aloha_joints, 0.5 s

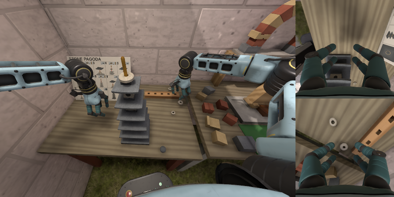R joints 114 53 -122 92 101 -78 15, 514 -313 818, 2 -5 -100, 95 32 0, 46, tips 19 -31 131, 19 31 131, -19 31 131, -19 -31 131. L joints 124 32 -127 101 -63 70 39, 473 139 849, 0 0 -100, 96 -27 0, 40, tips 18 28 131, 19 -28 131, -19 -28 131, -19 28 131. Torso joints 553. Base. Camera 131 -19 1252, 66 -16 -73, -23 -97 0
[2.167, 0.554, -2.218, 1.758, -1.105, 1.215, 0.680, 0.36, 0.018, 0.028, 0.131, 0.019, -0.028, 0.131, -0.019, -0.028, 0.131, -0.019, 0.028, 0.131, 1.989, 0.929, -2.136, 1.610, 1.756, -1.358, 0.269, 0.41, 0.019, -0.031, 0.131, 0.019, 0.031, 0.131, -0.019, 0.031, 0.131, -0.019, -0.031, 0.131, 0.553, 0.000, 0.000, 0.000]

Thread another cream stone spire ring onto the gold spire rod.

[2.166, 0.554, -2.218, 1.758, -1.105, 1.215, 0.680, 0.36, 0.018, 0.028, 0.131, 0.019, -0.029, 0.131, -0.019, -0.028, 0.131, -0.019, 0.028, 0.131, 1.847, 0.944, -2.148, 1.535, 1.695, -1.237, 0.240, 0.41, 0.019, -0.032, 0.131, 0.019, 0.031, 0.131, -0.019, 0.031, 0.131, -0.019, -0.031, 0.130, 0.553, 0.000, 0.000, 0.000]
